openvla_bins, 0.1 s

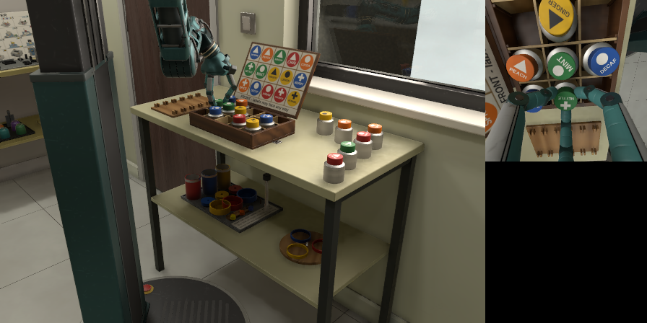R -84 -202 1484, 1 91 42, -99 7 -12, 32, tips 0 -24 152, 20 12 153, -21 12 152. Base. Camera 498, -1 -91 -42

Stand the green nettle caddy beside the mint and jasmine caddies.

128 129 128 128 128 128 52 128 121 130 137 134 131 119 134 131 128 128 128
